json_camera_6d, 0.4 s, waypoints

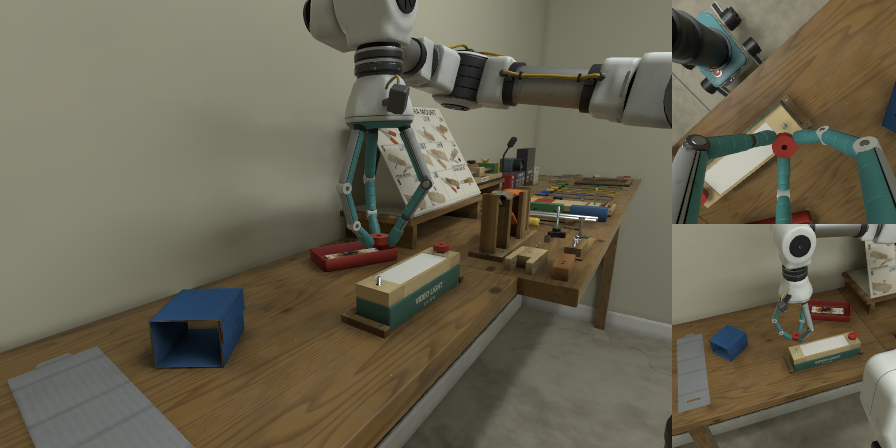R 58 18 497, 3 97 23, -93 -6 37, 21, tips 0 -16 198, 14 9 198, -15 8 199. Camera 256, -3 -97 -22
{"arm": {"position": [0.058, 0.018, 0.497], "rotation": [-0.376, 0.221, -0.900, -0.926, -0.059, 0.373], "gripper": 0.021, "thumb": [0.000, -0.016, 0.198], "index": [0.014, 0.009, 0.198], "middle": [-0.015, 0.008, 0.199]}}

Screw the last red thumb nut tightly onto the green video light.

{"arm": {"position": [0.059, 0.041, 0.499], "rotation": [-0.379, 0.220, -0.899, -0.925, -0.059, 0.375], "gripper": 0.006, "thumb": [0.000, 0.000, 0.193], "index": [-0.008, -0.002, 0.189], "middle": [0.010, -0.005, 0.188]}}
